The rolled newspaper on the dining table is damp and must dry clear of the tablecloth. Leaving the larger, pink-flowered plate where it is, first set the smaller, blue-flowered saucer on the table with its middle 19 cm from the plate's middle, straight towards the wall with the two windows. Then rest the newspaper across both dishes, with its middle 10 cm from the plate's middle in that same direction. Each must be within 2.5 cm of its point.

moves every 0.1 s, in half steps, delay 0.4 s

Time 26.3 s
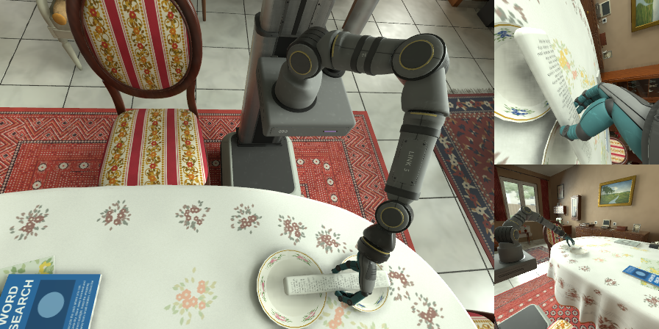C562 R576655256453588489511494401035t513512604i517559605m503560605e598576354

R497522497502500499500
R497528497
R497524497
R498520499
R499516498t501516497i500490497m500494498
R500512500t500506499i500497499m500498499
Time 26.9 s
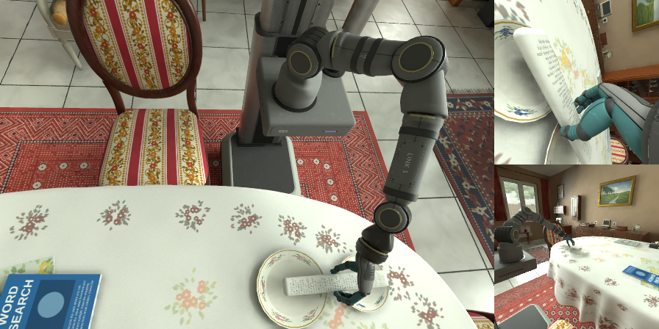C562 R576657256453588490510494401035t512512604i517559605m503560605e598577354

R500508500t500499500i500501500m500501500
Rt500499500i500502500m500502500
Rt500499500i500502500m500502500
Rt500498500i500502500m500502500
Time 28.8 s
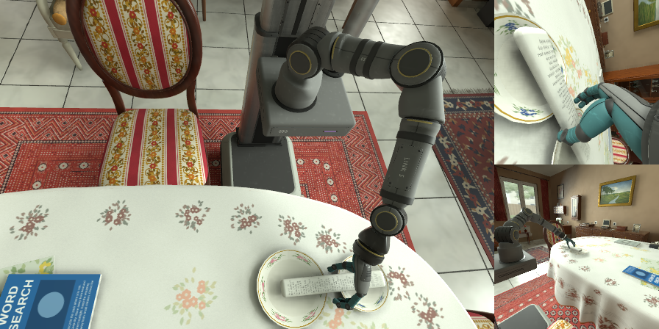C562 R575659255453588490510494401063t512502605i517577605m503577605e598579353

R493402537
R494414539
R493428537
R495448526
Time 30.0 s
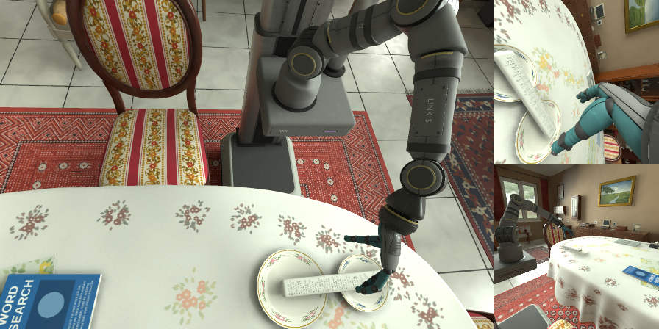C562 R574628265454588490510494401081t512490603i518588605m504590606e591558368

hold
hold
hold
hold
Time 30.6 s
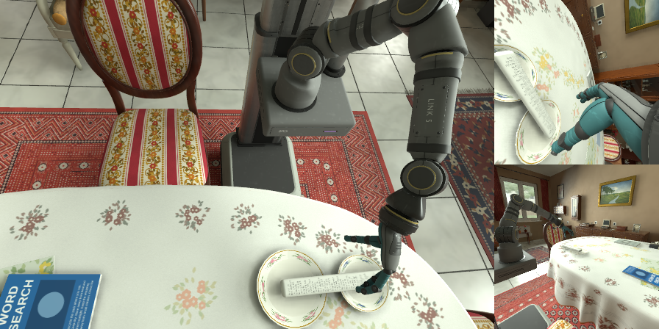C562 R574628265453588490510494401081t512490603i518588605m504590606e591559368

done
